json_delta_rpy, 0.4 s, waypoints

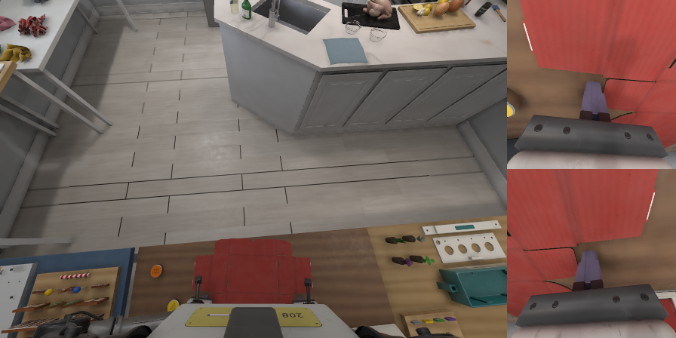R -64 -207 12, 0 4 -100, 6 -100 -4, 0. L -57 214 12, 0 -4 -100, -8 -100 4, 0. Base. Head 0 69. Camera 216 0 924, 36 0 -93, 0 -100 0

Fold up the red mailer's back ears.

{"right": {"position": {"x": 0.0, "y": 3.4, "z": 0.5}, "rotation": {"roll": 0.4, "pitch": 0.0, "yaw": 0.0}}, "left": {"position": {"x": -1.0, "y": -3.4, "z": 0.0}, "rotation": {"roll": -0.4, "pitch": -0.1, "yaw": 0.0}}, "base": {"forward": 0.0, "left": 0.2, "turn_left": 0.0}}
